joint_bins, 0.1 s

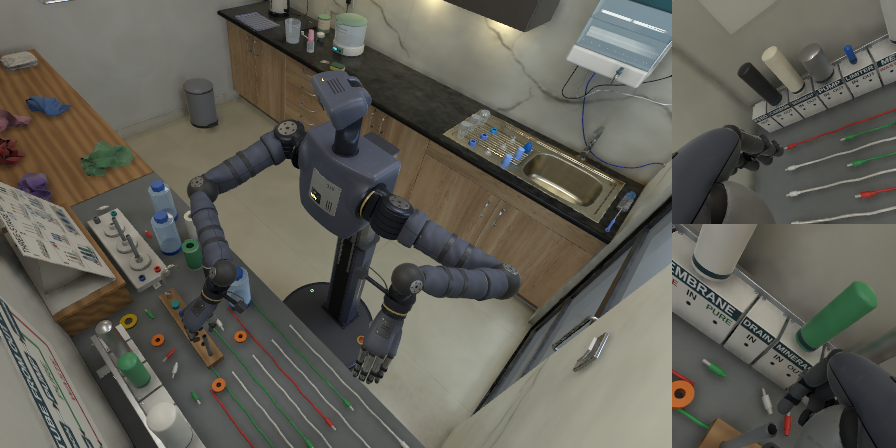R joints 74 12 -88 83 39 -76 77, 600 35 1017, -1 0 -100, 100 2 -1, 15, tips 15 25 124, 15 68 126, 6 43 74, -10 40 66, -22 39 60. L joints 108 107 -86 137 74 -84 49, 360 430 1211, 0 0 -100, -94 -34 0, 96, tips 15 12 123, 21 -106 124, 4 -106 125, -13 -107 122, -28 -104 102. Torso joints 828. Base. Camera 743 583 2079, -52 -43 -74, -72 69 11

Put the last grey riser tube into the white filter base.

125 127 127 125 125 130 129 41 128 128 128 128 128 128 128 128 128 128 128 128 128 128 128 128 128 128 128 128 128 128 255 128 128 128 128 128 128 128 128 128 128 128 128 128 128 128 128 128 128 128
